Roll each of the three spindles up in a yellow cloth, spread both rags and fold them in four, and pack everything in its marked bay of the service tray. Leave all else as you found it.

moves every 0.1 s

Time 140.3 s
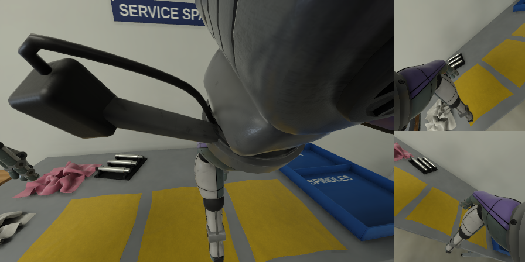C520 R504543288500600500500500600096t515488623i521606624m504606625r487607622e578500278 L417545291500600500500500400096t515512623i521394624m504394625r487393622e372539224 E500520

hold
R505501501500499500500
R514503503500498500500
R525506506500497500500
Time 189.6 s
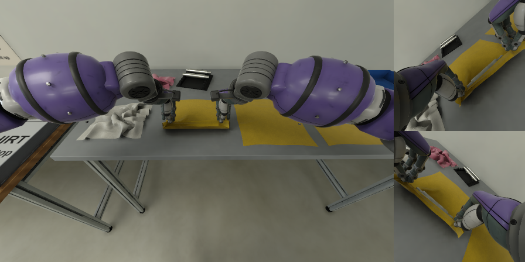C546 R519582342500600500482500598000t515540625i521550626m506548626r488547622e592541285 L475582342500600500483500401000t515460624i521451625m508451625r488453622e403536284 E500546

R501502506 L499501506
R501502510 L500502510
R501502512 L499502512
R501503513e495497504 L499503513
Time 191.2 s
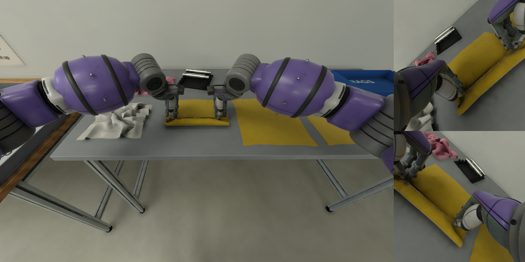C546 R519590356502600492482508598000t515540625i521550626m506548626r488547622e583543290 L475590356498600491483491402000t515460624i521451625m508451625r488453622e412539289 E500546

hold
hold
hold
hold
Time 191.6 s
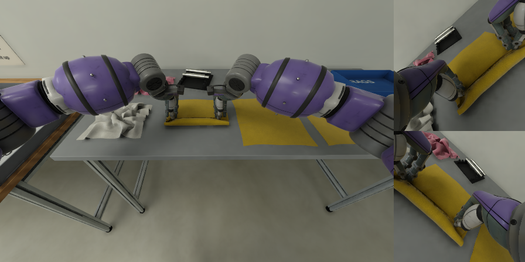C546 R519590356502600492482508598000t515540625i521550626m506548626r488547622e583543290 L475590356498600491483491402000t515460624i521451625m508451625r488453622e412539289 E500546

R501500501t504534482i498479490 L499501500t504468484i497520490e498497499
R501500502t503523489i499487494m499495496r500505500 L499501502t503478490i498511495m497504497r499496500
R501500503t501504497i500504500m499508499r500511501 Lt501497497i499494500m497494499r500489500
R501500503t499491500i499510499m499514500r500514501 L500500502t500508500i500486501m497487500r500486500
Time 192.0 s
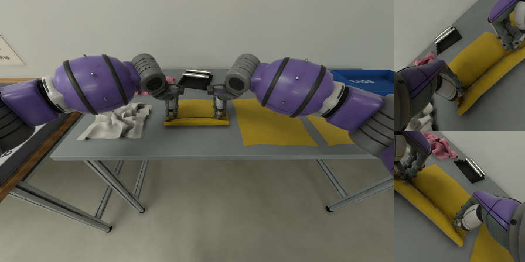C546 R519590357502600492482508598000t516541624i522551626m505549626r488549622e583543290 L475590357498600491483491402000t515460624i521450625m506450625r487451622e412539290 E500546

R500500502t499488501i499513500m499514500r500509500 L500500502t501511501i501483501m498487501
R500500502t499487501i499511499m499510500r500507499 L500500503t500512502i500490499r500493500
Rt500495500i500505500m500503499 Lt500505501i500497499m500497500
Rt500499500 Li500502500
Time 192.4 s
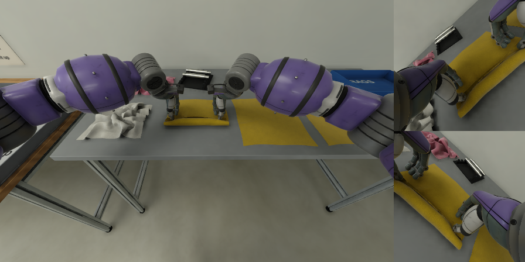C546 R520590358502600492482508598020t515529624i521565625m504564625r487563622e583543290 L475590358498600491483491402019t515470624i521436625m504436625r487437622e413539290 E500546

R499500500i500499500m500499500
Li500501500
hold
hold
R501495500 L500495500501500500500
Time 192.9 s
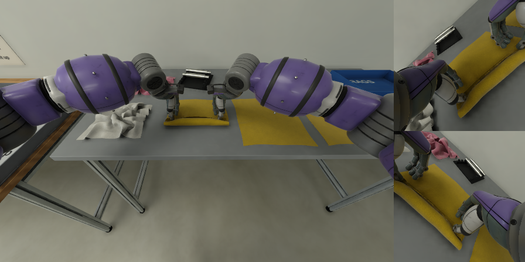C546 R519590358502600492482508598018t515530624i521564625m504563625r487564622e582543290 L475590358498600491483491402018t515470624i521437625m504436625r487436622e413539290 E500546

R501488501501500501500 L499488501
R502480501502500501500 L498480501502500499500
R503477500503500500500 L497477500503500499500
R505477494506500501500e513489494 L495476494506500499500
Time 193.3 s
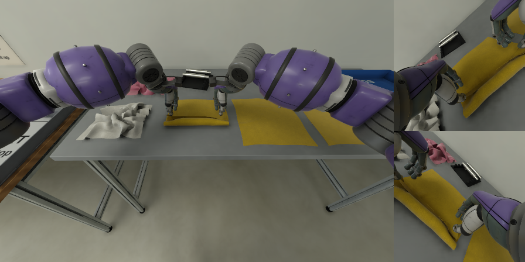C546 R520583358501600495482505598018t515530624i521564625m504563625r487564622e584540290 L474583358499600494483494402018t515470624i521437625m504436625r487436622e411536289 E500546

R507479488509500502500 L493479488509500499500
R509480484510500502500 L492480484510500498500
R509481484509500502500 L492482484510500498500
R507485487508500501500 L493485487508500498500
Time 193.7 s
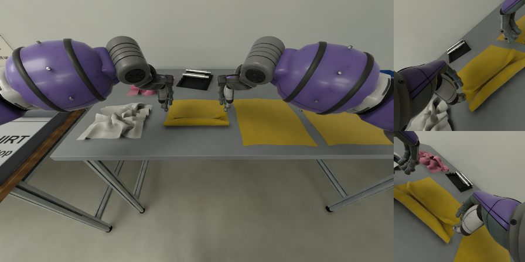C546 R523576354499600507482493598018t515530624i521564625m504563625r487564622e593538285 L472576354501600507483507402018t515470624i521437625m504436625r487436622e403534283 E500546

R505490491506500501500 L495490490505500499500e487495490
R502495495 L497495495
L499498499501500500500
R500500500 L500500500
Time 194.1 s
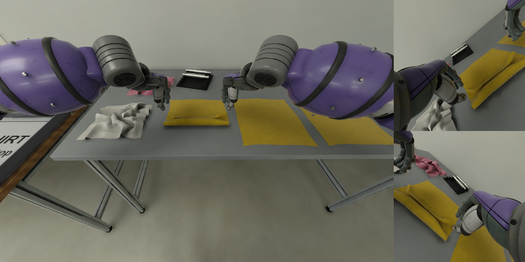C546 R525572351497599514482486597018t515530624i521564625m504563625r487564622e596537283 L470572350502599513484514402018t515470624i521437625m504436625r487436622e399533281 E500546

hold
L500500500
hold
Li500499500
Lt514495500i501487502m500495502r500499500
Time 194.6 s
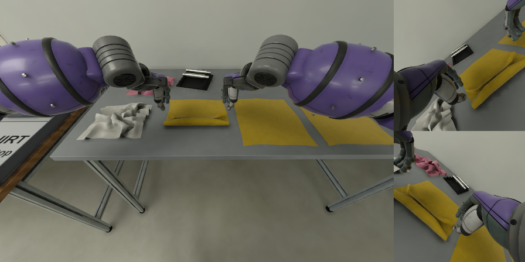C546 R525572350498599514482486597018t515530624i521564625m504563625r487564622e596537282 L470572350502599514484514402019t516470624i521436625m504436625r487436622e399533281 E500546

Lt538478492i502462499m499481505r499485503
Lt548460477i504441487m499439497r498464502
Lt536446462i505437472m500425483r496438489
Lt504444456i503460475m501437473r496436473
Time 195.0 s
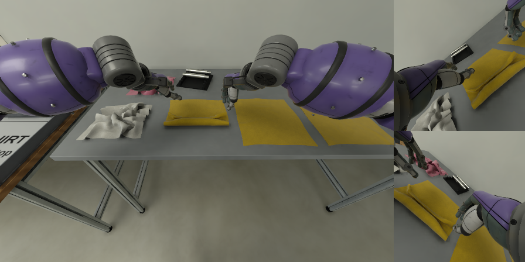C546 R525572351498599514482486597018t515530624i521564625m504563625r487564622e596537282 L470572350502599514484514402040t571423596i526368609m503367619r484386620e399533281 E500546

Lt489463470i502481483
Lt487484489i500494493m501488489
Lt493496498i500496496m500495495r500494494
R501500500 L501501499t496498499m500498498r500498498
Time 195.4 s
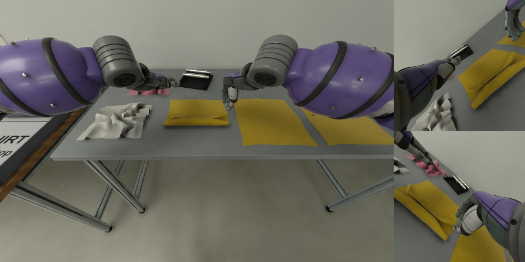C546 R525572350498599514482486597018t515530624i521564625m504563625r487564622e596537282 L470572350502599514484514402030t557397575i527357597m504347602r482355597e399533281 E500546

R505500499500499500500 L505503497501499500500t498499499
R509499498500498500500 L510507493503498500500
R515499496499497500500 L517511488505497500500
R519499495498496500500 L522515485506496499500
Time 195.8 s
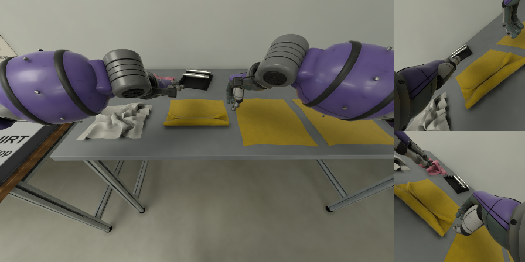C546 R528572350497599513480487597018t515530624i521564625m504563625r487564622e599537280 L474574348502598518486518403029t555396574i527356597m504347602r482355597e401535282 E500546

R522498494498495500500 L524517483506496499500
R522498494499495499500 L524516483506496500500
R521499494499496499500 L524516483506495500500
R521499494499496500500 L524517483507495499500e521515511
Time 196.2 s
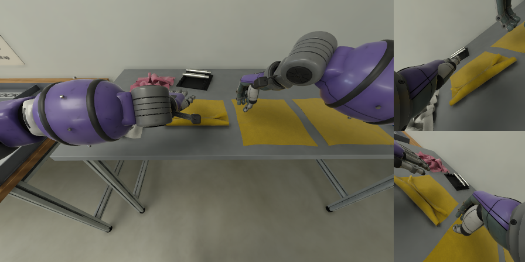C546 R537571347497599511473489596018t515530624i521564625m504563625r487564622e605537273 L484581341501596527493527404029t555396574i527356597m504347602r482355597e407542286 E500546

R521498495498495500500 L524517483507495499500e523514511
R522498495498495500500 L523516484506496500500
R522498495500494500500 L520517486506497500500
R523500495501492500500 L517519489506497500500
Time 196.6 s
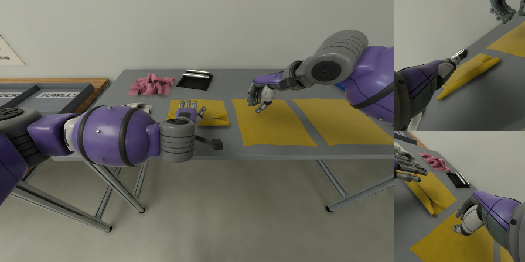C546 R547570345497600509466490593018t515530624i521564625m504563625r487564622e611536266 L493588335501593537499537407029t555396574i527356597m504347602r482355597e417549290 E500546

R523500495502490501500 L513519493505498500500
R524500495502489502500 L510520496504500500500
R524500495503489502500 L509520497504500500500e510512501
R523500496503489502500e510496480 L508520498505500500500e510511501
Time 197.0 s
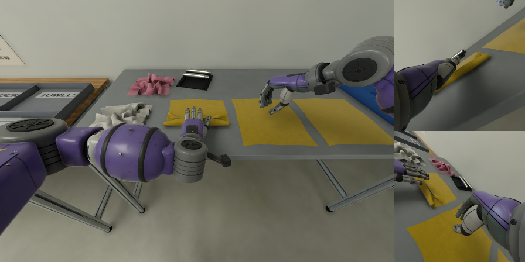C546 R557570342492599512450486585018t515530624i521564625m504563625r487564622e616536257 L499597333500590544501544410029t555396574i527356597m504347602r482355597e423555291 E500546

R520501497503490501500 L506516498504500500500
R514499498502493501500 L504511498503500500500
R507500499 L502506499
R502500500500499500500 L501503500
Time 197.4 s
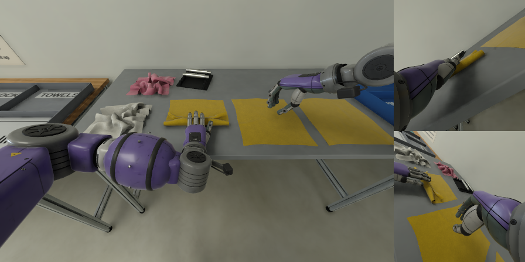C546 R562570342490599514443483581018t515530624i521564625m504563625r487564622e619535253 L500601332500588547501547412029t555396574i527356597m504347602r482355597e425559290 E500546

hold
hold
L500502500
L499504500
R500500500 L499506500
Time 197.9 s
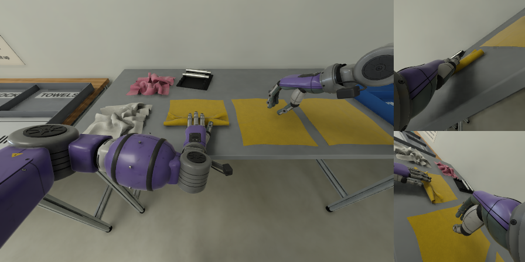C546 R562570342490599514443483580018t515530624i521564625m504563625r487564622e619535253 L500602332500588547501547412029t555396574i527356597m504347602r482355597e425559290 E500546

L500505500
L500503500
hold
hold
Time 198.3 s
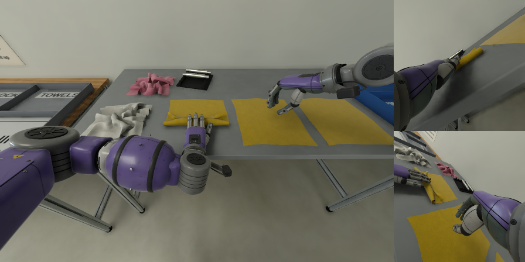C546 R562570342490599514443483580018t515530624i521564625m504563625r487564622e619535253 L500603332500588547501547412029t555396574i527356597m504347602r482355597e425560290 E500546

hold
L500503500
L500505500
hold
hold
